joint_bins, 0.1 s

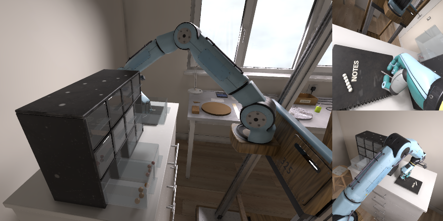R joints 24 45 11 81 2 90 -164, 741 -206 30, 0 0 -100, -87 50 0, 7, tips 17 31 106, 18 63 108, 6 44 74, -10 40 66, -21 39 60. Torso joints 646. Camera 502 586 463, 13 -88 -45, -99 -15 1

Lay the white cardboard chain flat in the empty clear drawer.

128 128 128 128 128 128 128 19 128 128 128 128 128 128 128 128 128 128 128 128 128 128 128 128
